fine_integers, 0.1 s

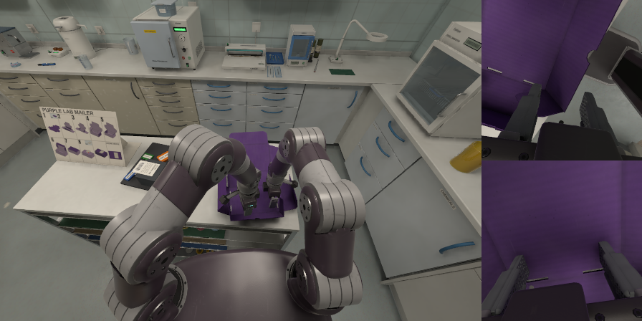R 434 -181 15, 0 0 -100, 100 -1 0, 90. L 340 -48 127, 1 2 -100, -98 -19 -2, 51. Base. Camera 17 -6 816, 63 -4 -77, -7 -100 0
43415,-18063,1489,22269,22158,20,9005,33966,-4786,12739,-24058,19842,1,5099,0,0,0

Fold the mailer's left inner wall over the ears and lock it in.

43397,-18114,956,22235,22113,108,9021,33014,-6880,12067,-22098,22107,-94,5099,2,-6,0
